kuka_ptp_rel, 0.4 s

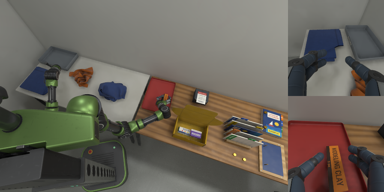R joints 76 11 83 60 -88 18, 382 -717 56, 69 -52 -50, -50 -84 19, 53, tips 0 -35 145, 12 34 146, -12 35 147. L joints -11 20 101 -16 -60 130, 721 219 237, 53 63 -58, 77 -64 0, 40, tips 0 29 145, 12 -28 147, -12 -28 147. Torso joints 595. Base. Camera -215 -432 1228, 48 -8 -87, -17 -98 -1

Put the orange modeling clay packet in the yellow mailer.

R: PTP_REL {A1 0.11, A2 0.11, A3 -1.95, A4 0.07, A5 0.83, A6 -1.63}
R: GRIP(53.4)
L: GRIP(40.2)
